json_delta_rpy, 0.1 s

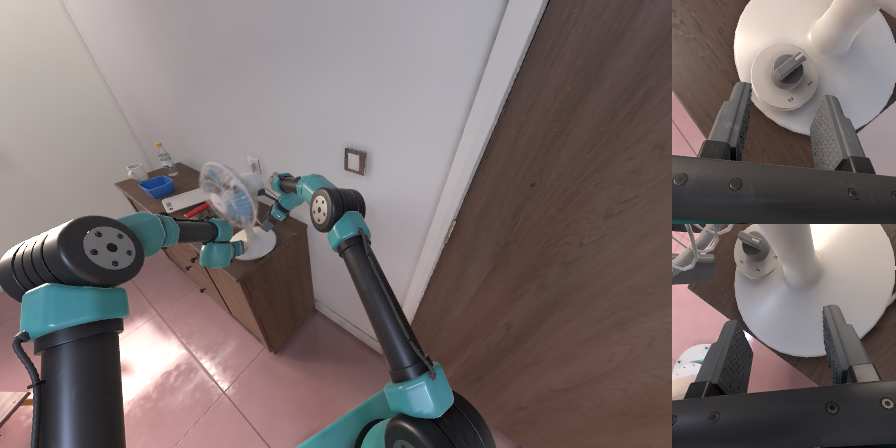R 834 -111 119, 17 70 -69, 93 -35 -13, 58. L 792 35 82, 76 -21 -61, -27 -96 0, 49. Camera 46 -39 712, 69 -35 -63, -45 -89 0

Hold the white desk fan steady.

{"right": {"position": {"x": 6.3, "y": 3.8, "z": -3.4}, "rotation": {"roll": 0.8, "pitch": -2.4, "yaw": 1.1}}, "left": {"position": {"x": 0.0, "y": -0.2, "z": 0.0}}}
